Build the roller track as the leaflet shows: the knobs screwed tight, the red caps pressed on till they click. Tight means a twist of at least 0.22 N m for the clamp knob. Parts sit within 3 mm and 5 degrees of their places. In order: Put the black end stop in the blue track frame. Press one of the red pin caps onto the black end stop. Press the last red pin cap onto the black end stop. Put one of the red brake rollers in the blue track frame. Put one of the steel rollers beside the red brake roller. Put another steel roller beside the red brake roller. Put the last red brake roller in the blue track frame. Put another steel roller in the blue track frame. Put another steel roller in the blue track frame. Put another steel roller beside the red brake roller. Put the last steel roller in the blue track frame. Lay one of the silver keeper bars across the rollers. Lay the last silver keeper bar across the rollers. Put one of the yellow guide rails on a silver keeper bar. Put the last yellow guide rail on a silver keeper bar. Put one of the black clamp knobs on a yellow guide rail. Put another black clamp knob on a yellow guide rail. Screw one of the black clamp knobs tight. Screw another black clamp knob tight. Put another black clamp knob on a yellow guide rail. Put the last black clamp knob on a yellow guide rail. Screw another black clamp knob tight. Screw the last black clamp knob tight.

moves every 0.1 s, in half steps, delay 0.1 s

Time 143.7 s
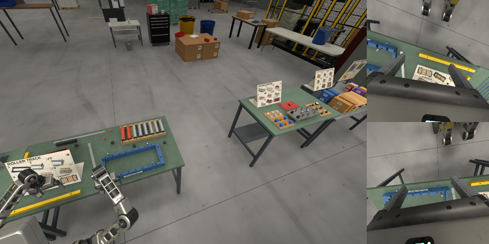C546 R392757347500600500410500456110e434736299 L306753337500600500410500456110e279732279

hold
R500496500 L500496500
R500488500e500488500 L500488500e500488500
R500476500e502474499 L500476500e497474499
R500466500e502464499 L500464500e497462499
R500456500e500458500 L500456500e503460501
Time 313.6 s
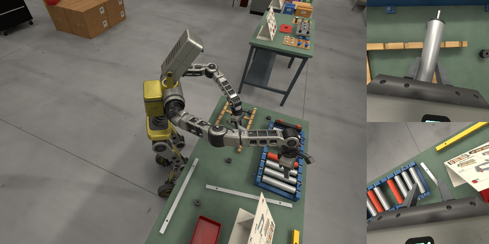C548 R627712359528593476435500424047e546679390 L606768473527593474432500426037e555699549

B498500432
L498498499 B499500428
B499500425
B498500422
R498500499 B498500420
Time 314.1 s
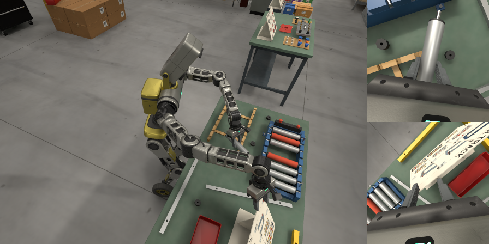C548 R578712319520593469415501447047e508679373 L592768434518593467413500450037e568699520

B498500419
L500498500 B498501418
R499500502 B498501418
B499500418
B499500418
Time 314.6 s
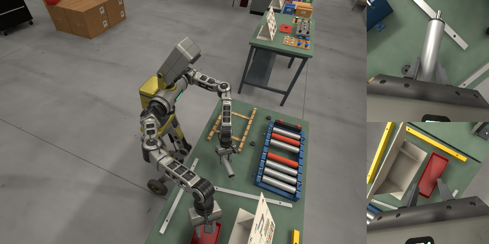C548 R523712298510593465404501474047e475679369 L569768404508593463403500477037e570699497

L500498500500502500500 B498500419
B498500420
B498500422
B498500425
B499500429
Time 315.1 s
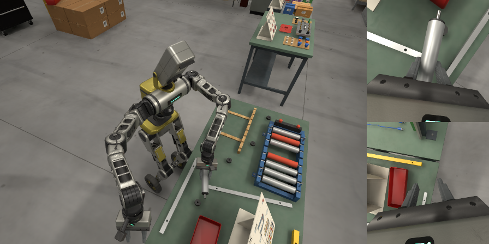C548 R459712293499593463400501504047e435679376 L536768380496593463400500509037e565699468

B499500432
B499500435
B499500439
B499500444
R503498499 B498500450
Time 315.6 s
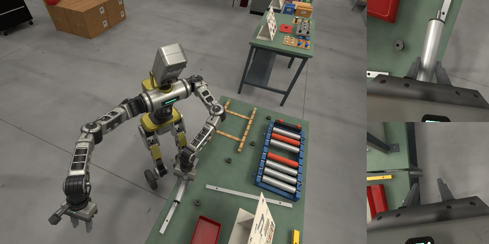C548 R404712305489593465405501531047e400679394 L502768368487593465407500536037e552699442

L502498501 B499500455
R502500501 B499500460
B499500466
L502498501 B499500472
R502498501 B500500478
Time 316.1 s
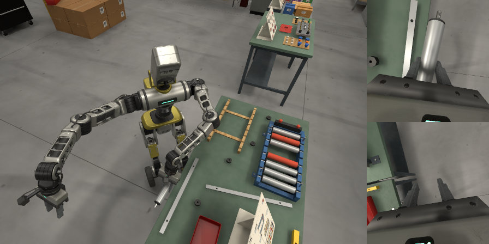C548 R377712318484593467411501545047e386679406 L483768366482593467413500549037e544699432

B500500485
R503500499 L503498499500498500500 B500500491
hold
hold
hold
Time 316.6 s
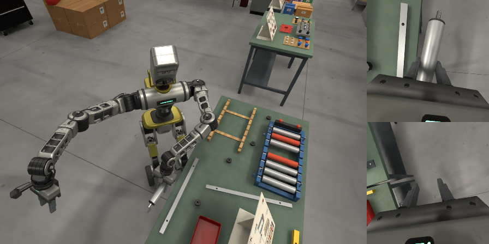C548 R372712321483593467412501548047e384679408 L479768365481593468414500551037e542699429

hold
R500500500
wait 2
L522490509500494500500
L549480517500488500500
L572470524500482500500
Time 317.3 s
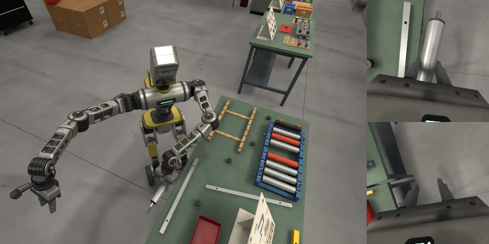C548 R372712320483593468412500548047e384679408 L484766367482593467412500547037e547696431

L585464529500478500500
L595462533500478500500
L598462534502476501500
L601464533502474501500
L602468536500474500500
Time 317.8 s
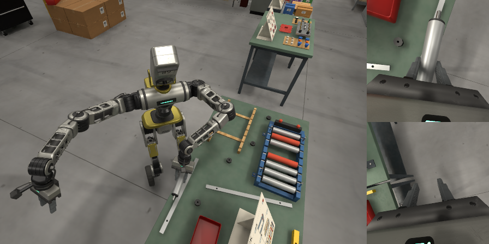C548 R372712320483593468412500548047e384679408 L507757375489593464404499528037e564688438

L602478536500476500500e566474556
L604486536501474498500e561480558
L607492535501474498500e557490559
L608498536500474500500e555498562
L606498537502474501500e554502566
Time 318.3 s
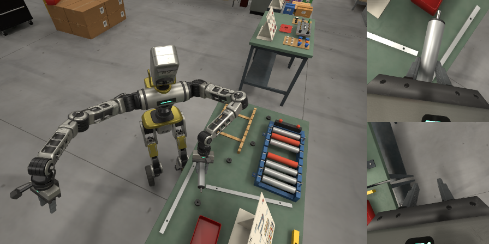C548 R372712320483593468412500548047e384679408 L536753384498593462400500504037e583682454

L606498537500474500500e547502568
L606498537500474500500
L605498539500474500500
L606498537501472498500
L606498537501472498500
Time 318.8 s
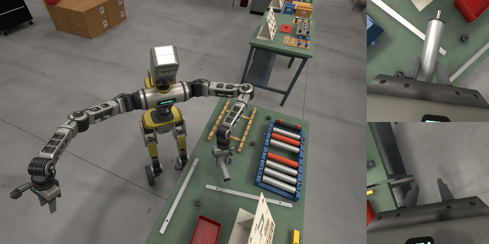C548 R372712320483593468412500548047e384679408 L569753396509593463403500476037e598685478

L606498537500474500500e522510564
L605498539500474500500e517510560
L603498538500474500500e514514557
L604498536500474500500e511516549
L606498537501474498500e507514542
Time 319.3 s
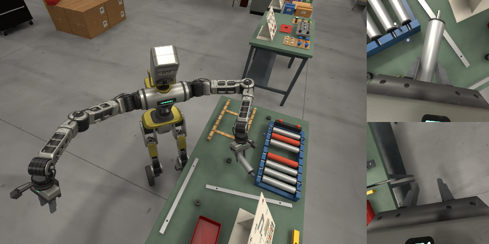C548 R372712320483593467412500548047e384679408 L595753405516593466411499455037e602688492

L605498539501474498500e506514541
L605498539500474500500e504514534
L605498539500474500500e502510527
L603498538501474498500
L603500538499474497500
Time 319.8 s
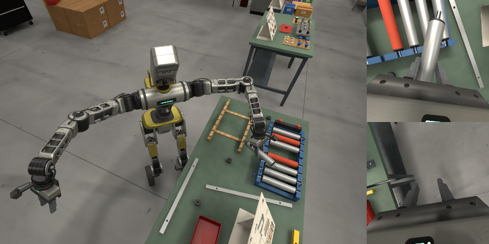C548 R372712320483593467412500548047e384679408 L625753416524593472425500434037e604692502

L603502538498474499500
L605504539500472500500
L603504538501474498500
L601504537501474498500
L596508535500476500500
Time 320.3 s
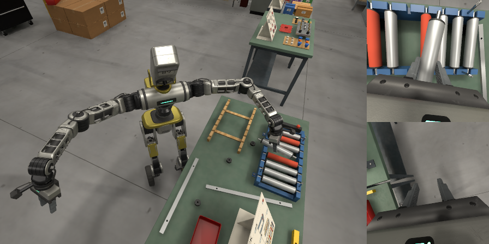C548 R372712320483593467412500548047e384679408 L657755428531593480446500416037e604694501

L585516531499478497500e500504461
L564528523499484497500e497506463
L542536514501490498500
L519538505
L504534500
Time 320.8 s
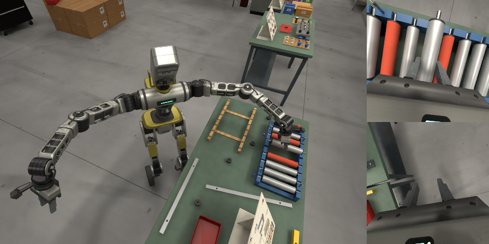C548 R372712320483593468412500548047e384679408 L673764434534593484458500409037e603698492

L500522500
L498510499
L498504499
hold
hold
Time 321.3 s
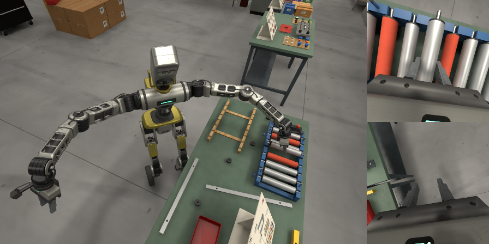C548 R372712320483593467412500548047e384679408 L673768434534593484458500409037e603699491

L500496500
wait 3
L500508500
L501520498498498499500
L501528498
L501530498
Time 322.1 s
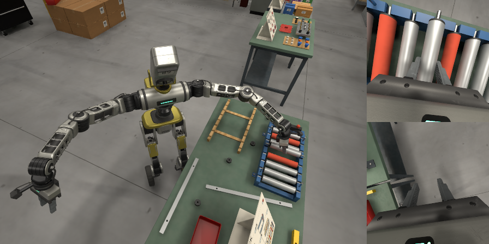C548 R372712320483593468412500548047e384679408 L673772433534593484459499409037e603701490

L498528499
L500526500
L499520502
L499514502
hold
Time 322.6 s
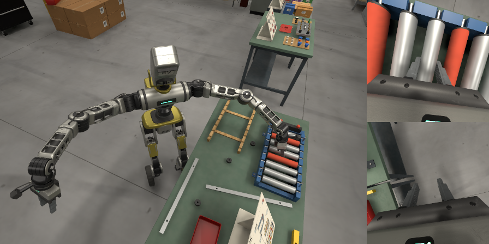C548 R372712320483593467412500548047e384679408 L673779433534593484459499409037e603704488

L500500500
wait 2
L500502500500500500514
L500502500500500500510
L500500500
hold
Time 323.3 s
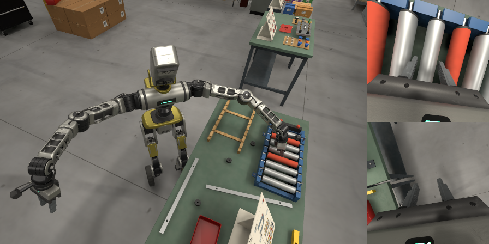C548 R372712320483593467412500548047e384679408 L673779433534593484458499409047e603705487

hold
hold
R522510504503500499497 L500486500
R548522508 L500470500
R570530512505498498500 L500456500
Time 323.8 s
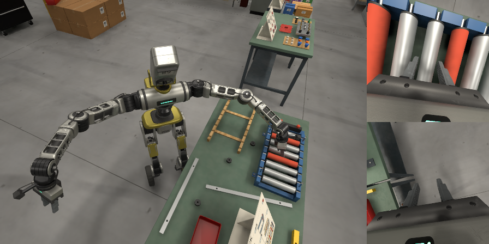C548 R377714321483593469412500548044e383679409 L673776433534592484458499409047e603703489

R587536514508498497500 L500450500
R597542514508498495500 L500454500
R601544516508498495500 L500466500
R600542518508498495500 L500482500
R600542518508498495500e526498482 L500494500
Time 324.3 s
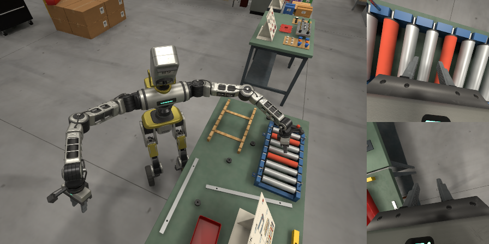C548 R404726326487596475411500546044e385681406 L673765433534592484459499409047e603699491

R600544518508498495500
R600544518508498495500
R599542517508498495500
R599542515508498497500
R601542516508500497500
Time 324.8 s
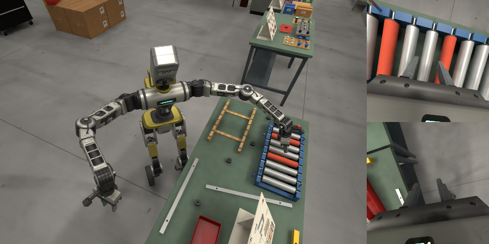C548 R429736330491598482411500545044e393682401 L673765433534593484459500409047e603698491

R600542518508498495500
R599542517508498495500
R599542517508498497500
R601542516508498497500
R601542516508498495500
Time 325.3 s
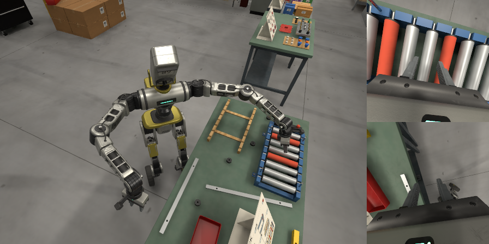C548 R460750335495599491410499543044e414688394 L673765433534593484459500409047e603698491

R599542517507498494500
R599542517506498496500
R595542516508498497500
R587542514508498497500
R567538511
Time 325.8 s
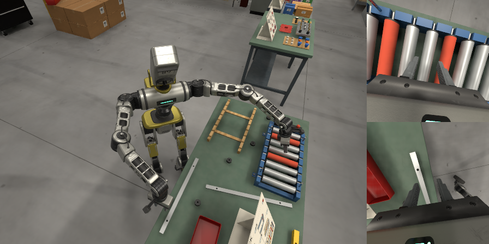C548 R486761340499600499409500542044e438697393 L673765433534593484459500409047e603698491

R546532509503500499500
R522524504
R509514499
R501506498
hold
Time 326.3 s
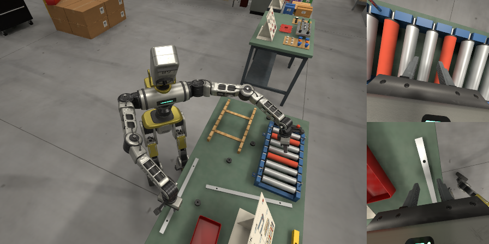C548 R493767341499600500409499542044e446702394 L673765433534593484458499409047e603698491

hold
hold
hold
R509506516
R517514534501500498500
R522520549e476486495 Le500500500
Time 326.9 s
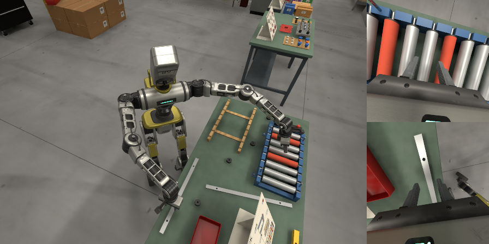C548 R494769345500600500409500542044e443701394 L673765433534593484458499409047e603698491

R526522560
R530526565
R532526566
R531526568
R528526565
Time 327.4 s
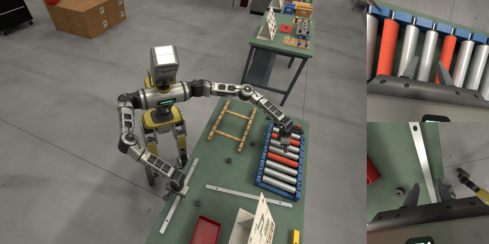C548 R503776362500600500409500542044e441699393 L673765433534593484458499409047e603698491

R525532553
R520536538
R511538521
R503538508
R499530502
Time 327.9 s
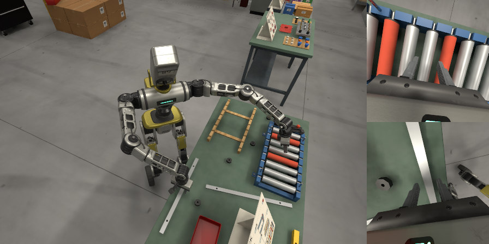C548 R507785371500600500409500542044e444703394 L673765433534593484458499409047e603698491

R500520500
R500510500
hold
hold
R500500500500500500460
R500500500500498500460
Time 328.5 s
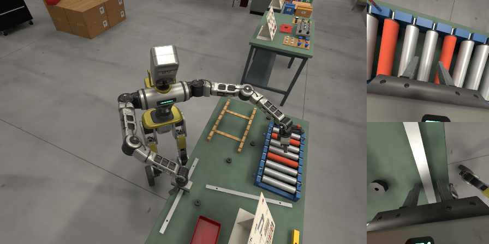C548 R507788371500600500409500542044e444705394 L673765433534593484458499409047e603698491

R500500500500498500465
R500500500500500500500
hold
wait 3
R498480499 L480488496502500501500
R496458500 L457474494502500505500
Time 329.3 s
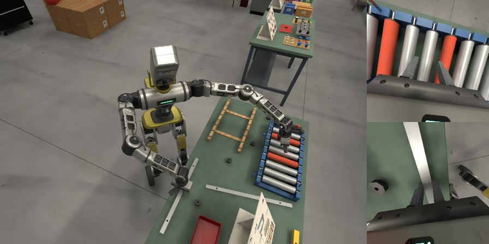C548 R507787371500600500409500541022e444704394 L671764433534593484458500409047e604697493

R486440508 L440462494503500508500
R473432515 L428454493505500508500
R453430522 L418450490505500510500
R436434531 L414448488505500510500
R427440538 L412446489505500510500
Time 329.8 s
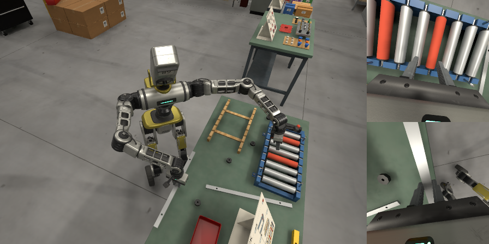C548 R496770376501600500409501541022e430691392 L651752430527596488458500409047e604692501

R423442539 L412448489504500512500
R420440540 L412448489506500513500
R422440540 L412448489506500511500
R423444539e418464528 L413446487505500510500
R428448536 L413448487506500513500
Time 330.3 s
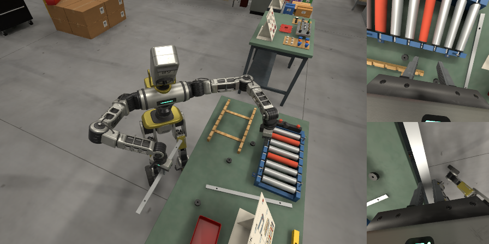C548 R475754387501600500409501541022e405681397 L627737428517598492458500409047e603689503

R441456531 L413448487506500513500
R455466523 L413448487505500510500
R476480512 L414448490505500510500e491466479
R492492503 L414448490506500513500
L416448489506500513500
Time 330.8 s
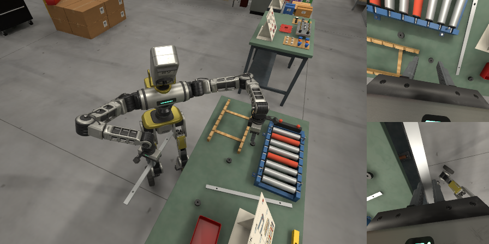C548 R465746393500600500409500541022e394678402 L603722425507600497459500409047e601681497

L421452488505500510500
L435460492503500508500
L451470494503500508500
L475484497
L494496500
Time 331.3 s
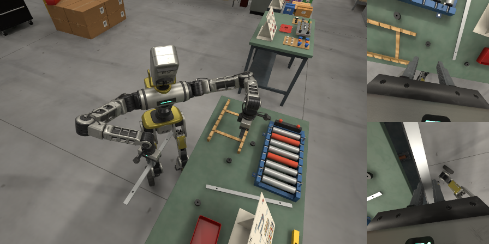C548 R465746392500600500409500541022e394678402 L587712422500600500459500409047e599675491

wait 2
L500500500
B498500498
B494500494
B490500489
B487500485
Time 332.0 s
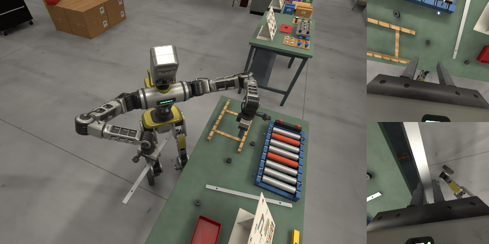C548 R462746395500600500410500543022e392678406 L585713423500600500457500410047e598676491

B483500481
B479501477
B475501472
R499498502 L500500500 B471501468
L498500499 B467501465
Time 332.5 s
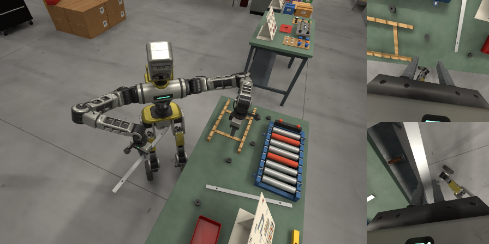C548 R449746408500600500414500552022e380678426 L574713424500600500449500414047e593676491

B464501461
B461501457
B458502453
B455502450
R499496502 B451502446
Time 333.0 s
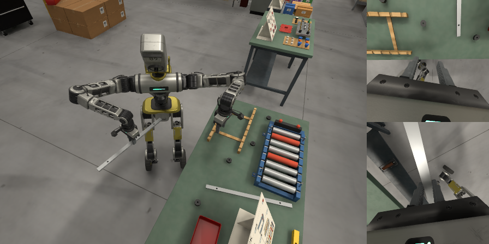C548 R428747436500600500424500566022e364678465 L554713429500600500435500424047e585675492

B448503443
B446503440
L500500500 B443503437
B441504434
R499498502 B439504432
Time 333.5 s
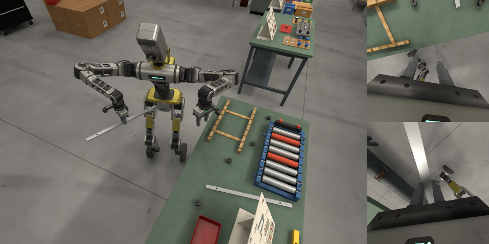C548 R408746478500600500442500582022e352678522 L528713442500600500419500442047e574675496

B436504430
B434504428
B433505426
B431505424
B430505422
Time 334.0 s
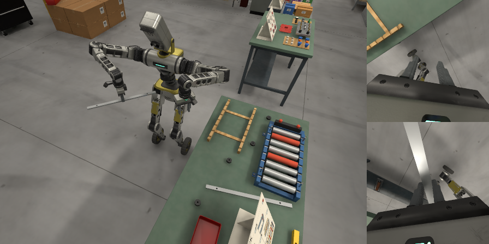C548 R399746528500600500465500593022e354678577 L506713463500600500407500464047e564675502

B429505421
B428505420
B427506419
B426506419
B426505419
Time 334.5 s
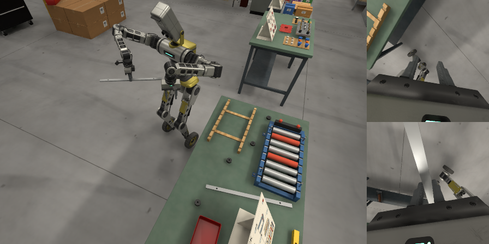C548 R406746595500600500498500600022e385678663 L486713497500600500400500498047e553675516

B427505418
B427506418
B426506419
B427505420
B428505420
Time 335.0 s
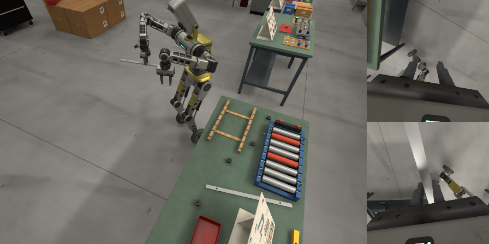C548 R433746651500600500529500596022e434678722 L478713534500600500404500529047e548675531

B429505421
B430505422
B431505424
B433505426
B434504428
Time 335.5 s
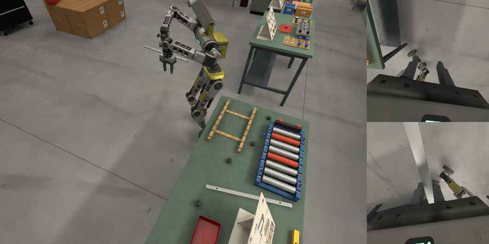C548 R473746695500600500556500583022e495678762 L481713569500600500417500556047e547675545

B436504429
B439504431
B441504434
B443503438
B446503440
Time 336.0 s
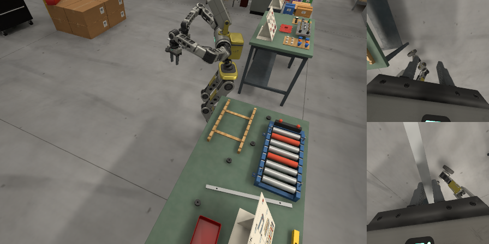C548 R518746721500600500576500565022e557678781 L493713598500600500435500576047e550675558

B449503443
B451502446
B454502450
B457502453
L499500497 B461501457
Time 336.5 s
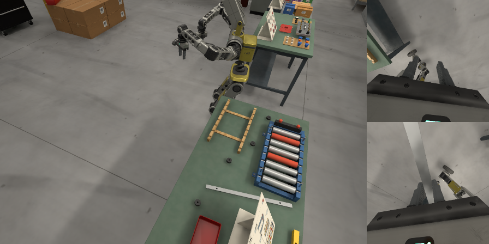C548 R557746733500600500588500548022e607678783 L507712617500600500452500588047e555675566

B465501460
R498498499 B468501464
B471501468
B475501473
R498500499 B479500477
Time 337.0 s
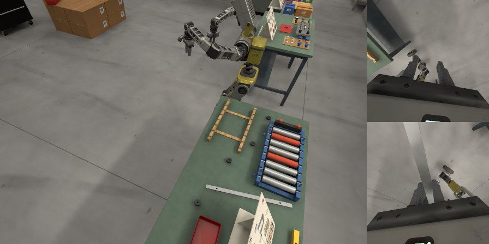C548 R583746736500600500593500536022e639678780 L518712628500600500464500593047e559675572

R498500499 B482500481
L500500500 B486500485
L501500496 B490500489
R498498499 B494500493
hold
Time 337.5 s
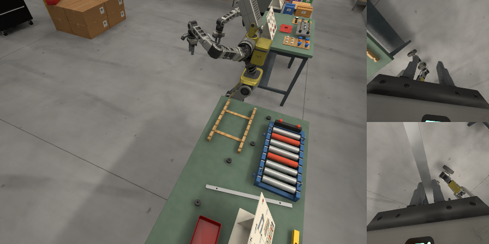C548 R593746737500600500595500531022e650678777 L523712632500600500469500595047e561676573

hold
hold
B497500500
B491500501
B483500503
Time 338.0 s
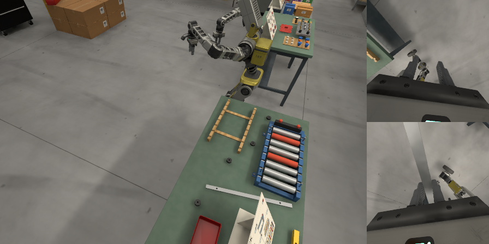C548 R594747736500600500595500531022e653678776 L524713631500600500469500595047e562676572

B475500504
B467500505
B459500507
B453500508
B448499509
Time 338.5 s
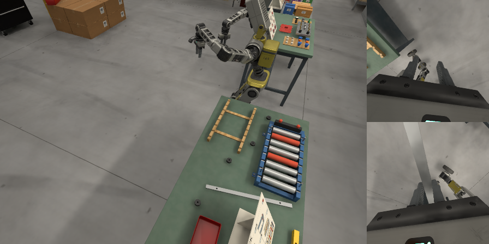C548 R610746725500600500594500533022e667678767 L542713619500600500467500594047e582676561

B443499509
B438499510
B435500511
B433500511
B432499511
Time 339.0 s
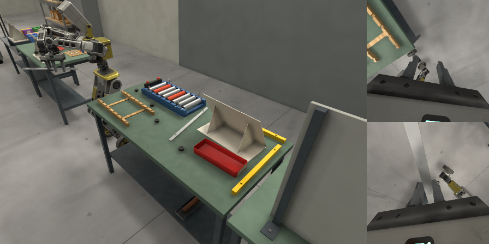C535 R200694729500600500498500600022e176625795 L280660632500600500400500498047e344623648

B432499512
B432499512
B434499511
B437499510
B441500510
